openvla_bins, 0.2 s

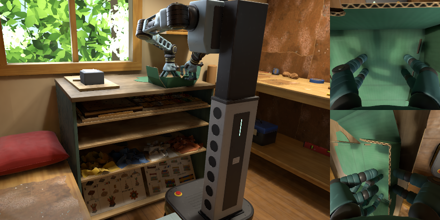R 135 -212 1649, -34 66 67, 46 74 -49, 26, tips 19 -20 109, 19 22 110, -19 22 110, -19 -21 109. L 28 -182 1661, -4 95 30, -83 14 -54, 76, tips 19 47 131, 19 -45 131, -19 -47 131, -19 46 131. Base. Camera 1180, 4 -96 -29

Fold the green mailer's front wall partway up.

141 137 110 120 129 122 51 128 128 128 128 128 127 128 127 128 128 128 128 128 128 128 128 128 128 168 128 127 129 128 128 128 128 128 128 128 128 128 128 128 128
